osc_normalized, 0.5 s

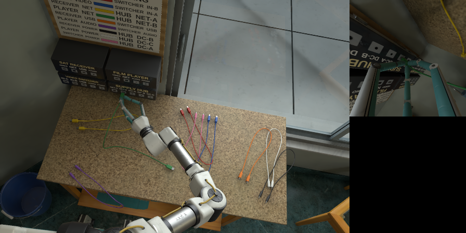R 682 -75 182, 75 65 -11, -65 75 -8, 7, tips 0 -15 200, 9 2 200, -6 2 201. Base. Camera 14 -292 1419, 45 -3 -89, 11 -99 8

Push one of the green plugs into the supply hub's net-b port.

[-0.018, 0.001, -0.002, 0.000, 0.000, 0.000, 0.95, 0.000, 0.000, 0.000, 0.020, 0.072, 0.013, -0.043, 0.058, -0.004, 0.000, 0.000, 0.000]
